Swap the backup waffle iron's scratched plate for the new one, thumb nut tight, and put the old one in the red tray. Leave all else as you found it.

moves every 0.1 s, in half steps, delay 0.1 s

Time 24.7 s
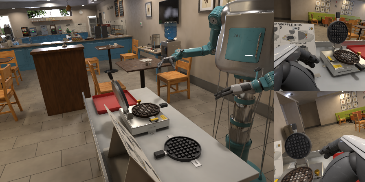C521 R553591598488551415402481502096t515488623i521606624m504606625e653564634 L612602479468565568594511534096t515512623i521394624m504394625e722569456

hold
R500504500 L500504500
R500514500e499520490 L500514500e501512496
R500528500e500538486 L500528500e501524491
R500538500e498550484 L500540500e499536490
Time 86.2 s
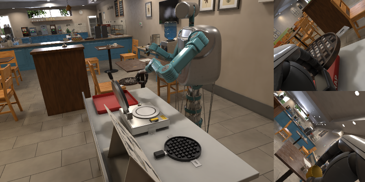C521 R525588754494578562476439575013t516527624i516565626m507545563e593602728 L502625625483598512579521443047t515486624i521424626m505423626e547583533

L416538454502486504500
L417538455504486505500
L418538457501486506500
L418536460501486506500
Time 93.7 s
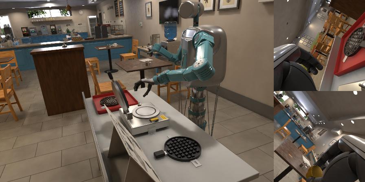C521 R533588744495578562477439576013t516527624i516565626m507545563e600602718 L501620554445583495573544448058t515489624i521417626m504417626e584568488

B478542492
B475546491
B473550490
B472553489
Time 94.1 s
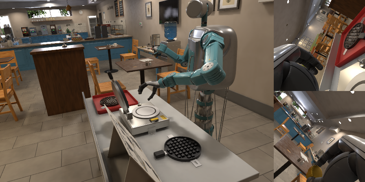C521 R546588726496578562479439576013t516527624i516565626m507545563e611602700 L509620537445583496571544446058t515489624i521417626m504417626e590568470

B470556489
B469559488
B468561488
B467562488
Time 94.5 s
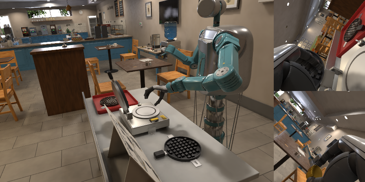C521 R562588702499578562482439577013t516527624i516565626m507545563e626602674 L518620515445583498569544443058t515489624i521417626m504417626e596568445

B467562488
B467563487
Rt503516496 B467563487
B467562487
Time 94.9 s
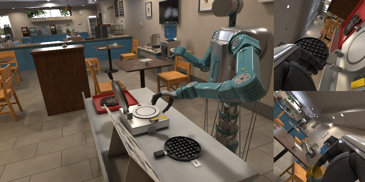C521 R579588676501578562485439577013t516527624i516565626m507545563e642602645 L527620490445583500567544440058t515489624i521417626m504417626e603568418

B467561488
B468559488
B470557489
B471554489
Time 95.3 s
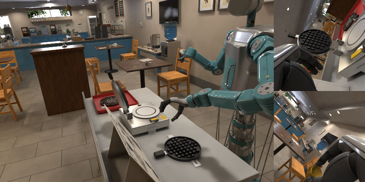C521 R594588649503578562488438578013t518527624i516565626m507545563e656602617 L536620466445583502565545438058t515489624i521417626m504417626e608568390

B473551490
Rt500516496 B475548490
B477544491
B479539492
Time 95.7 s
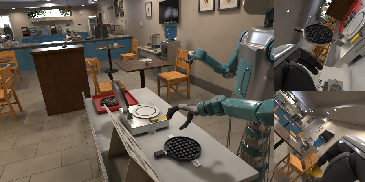C521 R605588627505578562490438578013t518527624i516565626m507545563e667602592 L542620446445583504563545436058t515489624i521417626m504417626e612568367

B481534493
B484529494
B487524496
B490518497
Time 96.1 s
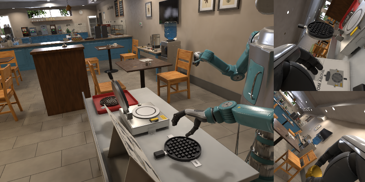C521 R613588613506578562492438578013t517527625i516565626m507545563e674602575 L545620432445583505561545435058t515489624i521417626m504417626e614568351

B493513497
B496507498
hold
hold
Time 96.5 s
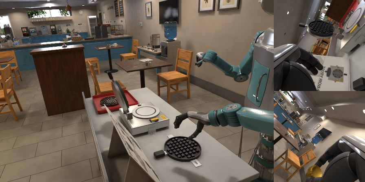C521 R615588607507578562492438578013t517527625i516565626m507545563e677602568 L546620428445583506561545434058t515489624i521417626m504417626e615568345

L476502515494490494500
L450506529491478484500
L430514540486470471500
Rt500516496 L421524546482472459500
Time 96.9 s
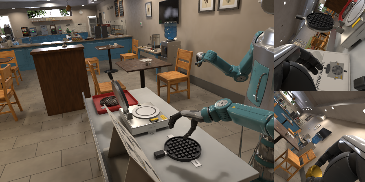C521 R615588608507578562492438578013t517527625i516565626m507545563e677602568 L539622431452587496571537440058t515489624i521417626m504417626e610571350

L427530545484494448500
L437536537492518444500
L449538526499538451500
L459540518507550461500
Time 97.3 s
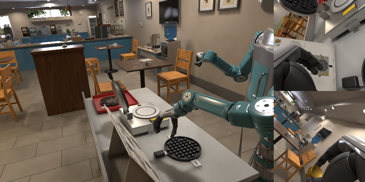C521 R615588608507578562492438578013t517527625i516565626m507545563e676602568 L526629440486598486577502436057t515489624i521417626m504417626e592573369

L469542511514552476500
L477546506520550487500
L486550500524544497500
L493552496526534508500
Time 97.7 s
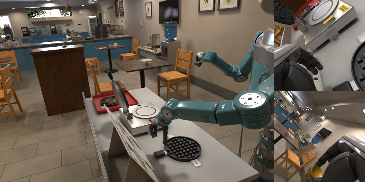C521 R615588608507578562492439578013t517527625i516565626m507545563e677602568 L520639442500600499548499412057t515489624i521417626m504417626e586572380

L499548494522522510500
L501540496514512507500
L501524498507506504500
L501510498
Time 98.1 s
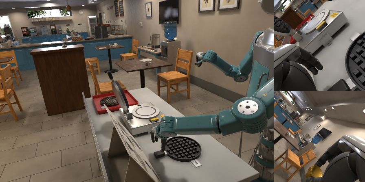C521 R615588608507578562492439578013t517527625i516565626m507545563e677602568 L519648442496599513535514407057t515489624i521417626m504417626e588580385

hold
hold
Rt500516495 L501520498t500496500i500503500m500504500
L501538498497500501500t500495500i500504500m500505500
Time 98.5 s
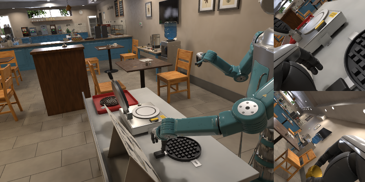C521 R615588608507578562492439578013t517527625i516565626m507545563e677602568 L519649442495599513534514407057t515489624i521417626m504417626e589581386

L500542500t500495500i500504500m500505500
L500536500m500501499
L500530500t500487499i500509499m500505499
L500522500t500498500i500502500m500502500
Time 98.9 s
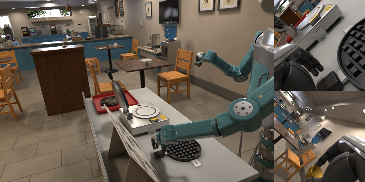C521 R615588608507578562492439578013t516527624i516565626m507545563e677602568 L520657442495599512534513407048t516484624i521421626m505422625e589583392

L500512500t500489498i500508498m500505499
L500508500t500506500i500497500m500499500
hold
hold
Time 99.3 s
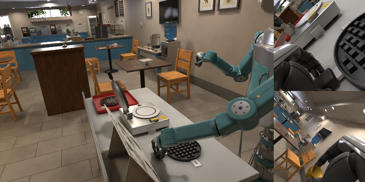C521 R615588608507578562492439578013t516527624i516565626m507545563e677602568 L520660442495599512534513407038t515478624i521426625m505425625e589584395

hold
hold
Lt500497500i500503500m500502500
Lt500495500i500505500m500504500
Lm500504500
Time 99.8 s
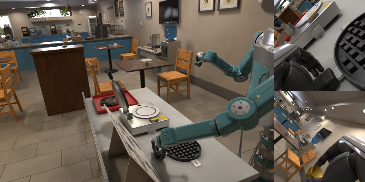C521 R615588608507578562492439578013t516527624i516565626m507545563e677602568 L520660442495599512534513407043t515483624i521424625m505424625e589584396

Lt500496500i500505500m500504500
Lt500497500i500505500m500504500
Lt500497500m500504500
Lt500497500i500505500m499504500
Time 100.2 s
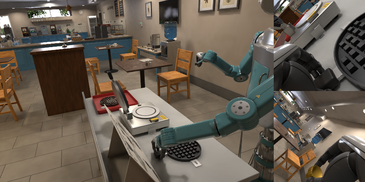C521 R615588608507578562492439578013t516527624i516565626m507545563e677602568 L520660442495599512534513407033t516478624i521431625m505429625e589584396

Lt500497500i500505500m499504500
Lt500501500i500499500m500504500
Lt500498500i500502499m500501500
Lt500490498i500507498m500502499
Lt501482496i500512497m500504498
Lt501481495i499513497m500506498
Lt501481495i499513496
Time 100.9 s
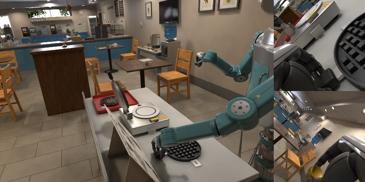C521 R615588608507578562492439578013t516527624i516565626m507545563e677602568 L520660442495599512534513407027t515475624i521434625m504433625e589584396

Li499514496m500507498
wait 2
L502500489500492500500
L506500480500482500500
L513500470500474500500
L518500466500468500500
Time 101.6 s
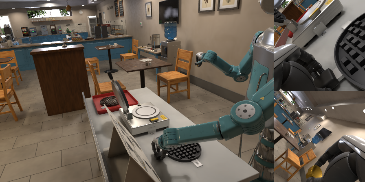C521 R615588608507578562492439578013t516527624i516565626m507545563e677602568 L520660439494599511542513410027t515475624i521434625m504433625e591585390

L523500465500466500500e525488423
L527500467500464500500
L528502468503464499500t504481495i500512497
L530502472504466498500
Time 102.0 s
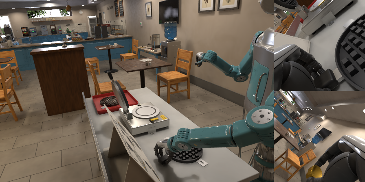C521 R615588608507578562492439578013t516527624i516565626m507545563e677602568 L525660432491599509563512424027t513475624i521434625m504433625e596583374

L533502476501466498500e545516461
L534502477501464498500e557534468
L534502474500462500500
L533502476500462500500
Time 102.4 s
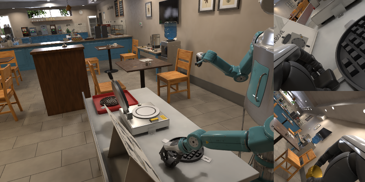C521 R615588608507578562492439579013t516527624i516565626m507545563e677602568 L532660427489599508580513442027t514475624i522434625m504432625e604585366

L533502479500462500500t505481495
L534502482500464500500
L537500484500464500500
L538500487500462500500
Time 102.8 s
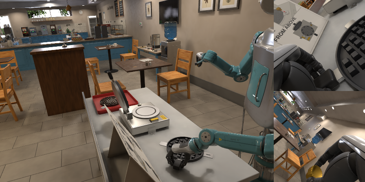C521 R615588608507578562492439579013t516527624i516565626m507545563e677602568 L540660422487599505593513465027t514475624i522434625m504432625e617593363

L538502489500462500500
L539502492500464500500t506481495i498512496
L541500496498464499500
L540500500498464499500
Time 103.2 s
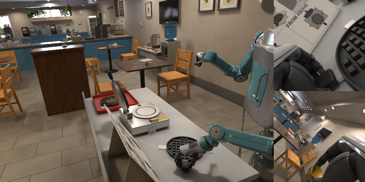C521 R615588608507578562492439578013t516527624i516565626m507545563e677602568 L548660420487599501599513490027t514475624i521434625m504432625e627599364

L539500502500464500500
L540500505500464500500
L541500508500464500500e529526536
L538502511500464500500
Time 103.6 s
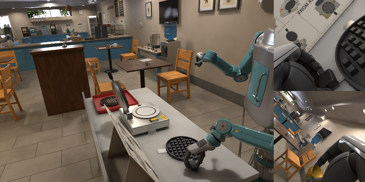C521 R615588608507578562492439578013t516527624i516565626m507545563e677602568 L557660420487599498598513517027t514476624i520434625m504433625e636605370

L539500514500464500500
L538500515498464499500
L537500517498464499500
L534500520500466500500
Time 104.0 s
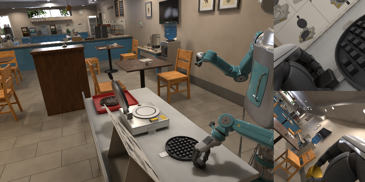C521 R615588608507578562492439578013t516527624i516565626m507545563e676602568 L565660423488599495590513542027t515476624i520434625m504433625e642611379

L530500520500470500500
L523500515498476499500
L515500510498484499500
L509500508499490502500
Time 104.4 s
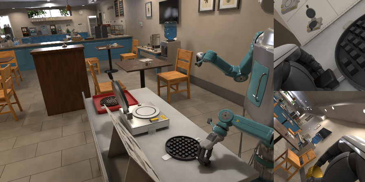C521 R615588608507578562492439578013t516527624i516565626m507545563e676602568 L571660427490599492580513559027t515476624i520434625m504433625e646614390

L505500503500494500500
L502500501
hold
Lt506480495
Lt505485496i500509497m501505498
Lt502495499i500503499m500502499
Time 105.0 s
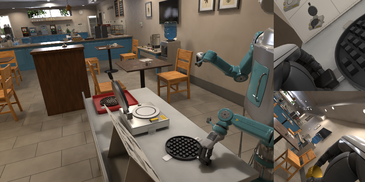C521 R615588608507578562492439578013t516527624i516565626m507545563e677602568 L572660427490599492578513561028t515476624i521434625m504433625e646615392

Lt500501500i500499500m500499500
Lt500501500i500499500
Lt500502500i500498500m500498500
Lt500502500i500498500m500497500
Lt500505500i500493500m500494500
Lt501510500i500488500m500489500
Lt501510500i500487500m500488500
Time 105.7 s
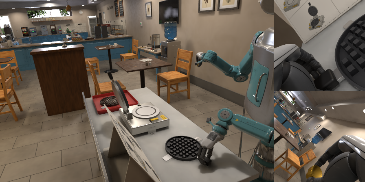C521 R615588608507578562492439578013t516527624i516565626m507545563e677602568 L572660427490599492578513561038t514481624i521428625m504427625e646615392

hold
hold
Lt500501500
hold
L500494500500502500500
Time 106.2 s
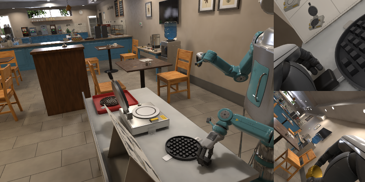C521 R615588608507578562492439578013t516527624i516565626m507545563e677602568 L572660427490599492578513561057t515489624i521418625m504417625e646615392

L499486502500508500500
L496474502500518500500
L492464504501528498500e485490461
L487464508503540495500e475484450
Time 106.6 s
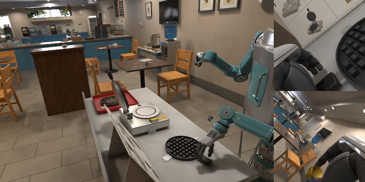C521 R615588608507578562492439578013t516527624i516565626m507545563e677602568 L571655428489599493583513554057t515489624i521417625m504417625e646614390

L482468512504550491500
L483478511504556491500
L486486507502556494500
L491492506502556497500
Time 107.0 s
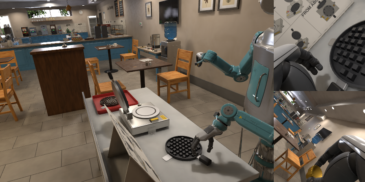C521 R615588608507578562492439578013t516527624i516565626m507545563e677602568 L568650430493600498598507520057t515489624i521417625m504417625e640610379

L495496504501556498500
L500498500502556501500
L503498495502556504500e477444430
L508500491504556505500
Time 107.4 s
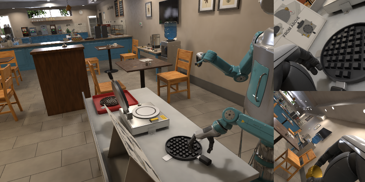C521 R615588608507578562492439578013t516527624i516565626m507545563e677602568 L567649431493600501597507478057t515489624i521417625m504417625e636602366

L511500491504556508500
L515502488506556509500
L516500487507554507500
L513498487506546506500
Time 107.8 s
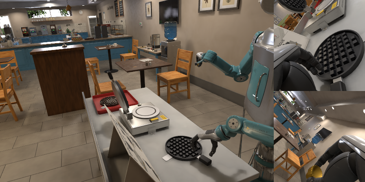C521 R615588608507578562492439578013t516527624i516565626m507545563e677602568 L570649429489599507580513441057t515489624i521417625m504417625e632589352

L511498488505536503500
L508498491503526502500
L506498494502516501500
L504500498503508499500
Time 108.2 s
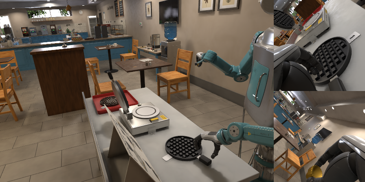C521 R615588608507578562492439578013t516527624i516565626m507545563e677602568 L572648427488598513563517424057t515489624i521417625m504417625e627578345

L500500500
L500500500500500500500
hold
hold
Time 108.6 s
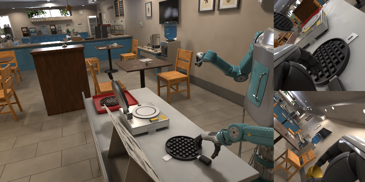C521 R615588608507578562492439578013t516527624i516565626m507545563e677602568 L572648427489598514561518423057t515489624i521417625m504417625e626576345

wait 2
L499518502500506500500
L499534502500510500500
L499540502
L500536500
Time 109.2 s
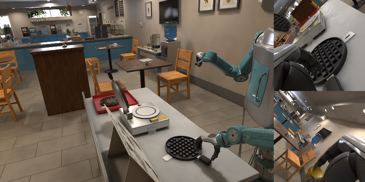C521 R615588608507578562492439578013t516527624i516565626m507545563e677602568 L572651427489598514558518421057t515489624i521417625m504417625e624577346

L501530498500502500500
L500524500
L500516500
L500512500
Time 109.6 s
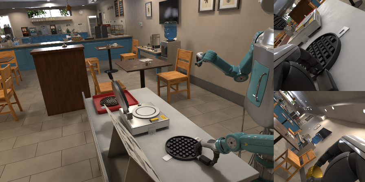C521 R615588608507578562492439578013t516527624i516565626m507545563e677602568 L572658427490598515557518420057t515489624i521417625m504417625e624580348

hold
hold
Rt502516496
Li501499500
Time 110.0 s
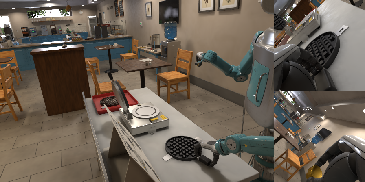C521 R615588608507578562492439578013t516527624i516565626m507545563e677602568 L572659428489598515557518420057t515489624i521418625m504417625e624581348

Lt500497500i501503500m500503500
Lt500494500i501505500m500505500
Li500505500
Lt500501500i500505500m500505500
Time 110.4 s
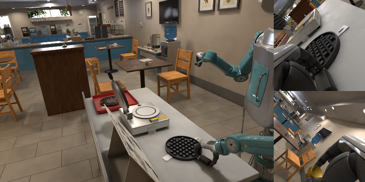C521 R615588608507578562492439578013t517527624i516565626m507545563e677602568 L572659427489598515557518420053t515487624i521419625m504420625e624581348

Lt500501500i500501500m500501500
L500502500t501488499i500507499m500504499
Lt502474495i499515498m501507498
Lt503464491i499521496m501511497
hold
Lt503465491i499522495m500513497
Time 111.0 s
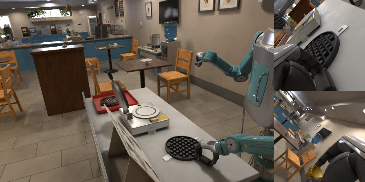C521 R615588608507578562492439578013t517527624i516565626m507545563e677602568 L572660427490598514557518420047t515484624i521423625m504422625e624581348

Lt503466491
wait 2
L500494500
L500488500
L499476504502496501500
L502466511502492501500
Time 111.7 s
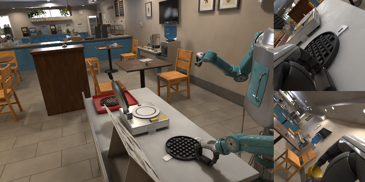C521 R615588608507578562492439578013t517527624i516565626m507545563e677602568 L573659427490599514557517420047t515484624i520423625m504422625e624580348

L507456526503486502500
L511448541503482502500
L517438554505478503500
L518434567504476505500
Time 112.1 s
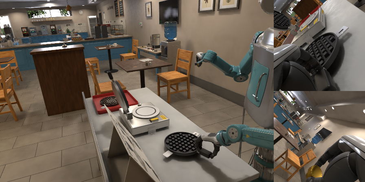C521 R615588608507578562492439578013t517527624i516565626m507545563e677602568 L574651432489599513564517425047t515484624i520422625m504422626e628583348

L518438574504474505500
L518442577504472505500
L516446580504474505500e515574589
L517450583504476505500e507568601
